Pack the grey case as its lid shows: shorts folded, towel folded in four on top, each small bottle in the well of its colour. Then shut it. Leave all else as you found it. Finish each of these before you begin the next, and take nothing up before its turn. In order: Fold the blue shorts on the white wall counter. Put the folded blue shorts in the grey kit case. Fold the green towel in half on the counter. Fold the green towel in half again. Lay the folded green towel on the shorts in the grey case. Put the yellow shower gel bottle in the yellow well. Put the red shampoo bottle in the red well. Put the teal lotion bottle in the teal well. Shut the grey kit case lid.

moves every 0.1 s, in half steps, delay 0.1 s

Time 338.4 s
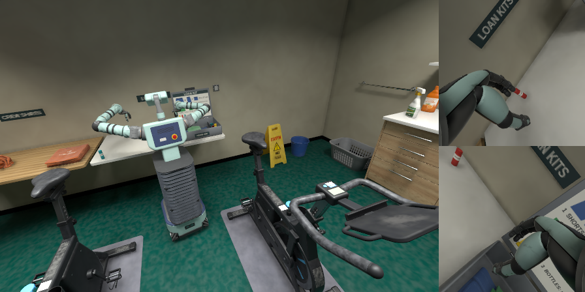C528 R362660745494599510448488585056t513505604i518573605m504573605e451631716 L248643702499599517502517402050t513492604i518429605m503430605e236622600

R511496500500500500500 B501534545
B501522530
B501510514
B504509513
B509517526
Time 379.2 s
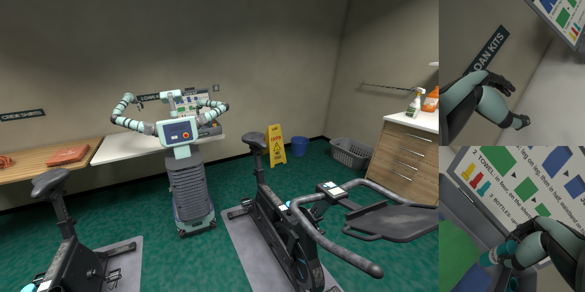C528 R431662761496599512467488594023t513520604i518555605m504556605e507629699 L285623723502598517486517403050t513492604i518429605m503430605e267617629

R574504538500508500500t501518495
R569506539500506500500
R564508539500506498500
R556512538502508498500
R548518535502506500500
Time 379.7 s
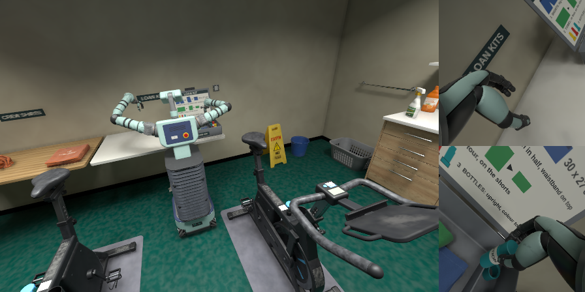C528 R451664772497599511473488596022t513521604i518555605m503556605e511627692 L285623723502598517486517403050t513492604i518429605m503430605e267617629

R540536533
R532552532
R523552527
R516538518
R507518507
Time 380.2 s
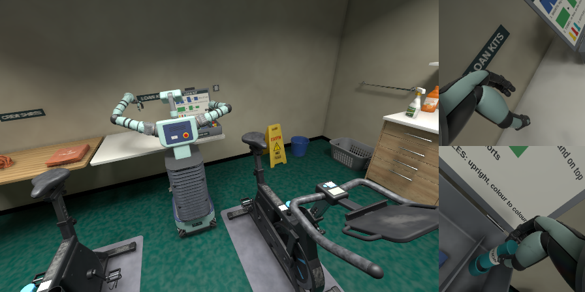C528 R461676782497599512476488596022t513521604i518555605m503556605e511632694 L285623723502599517486517403050t513492604i518429605m503430605e267617629

Rt500515496i500491497
Rt500512498i500493498m500496499
R500496498
R500498498500502500500t501513497
R500500498
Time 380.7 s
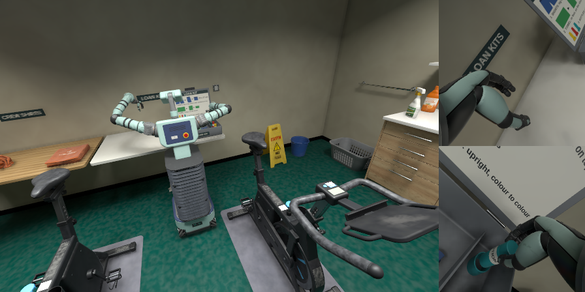C528 R462679783497599512476488596023t512520605i518555605m503556605e511633694 L285623723502598517486517403050t513492604i518429605m503430605e267617629

R500502498
R500506498
R498508498
R500510498
R501510496
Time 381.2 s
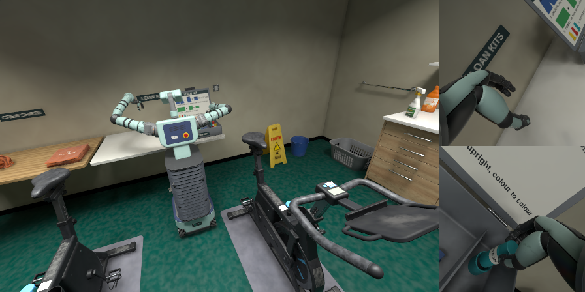C528 R462681784497599512477488596023t513520605i518555605m503557605e511634695 L285623723502599517486517403050t513492604i518429605m503430605e267617629

R501510496
R498510498
R498510498
R500512498
R500512498
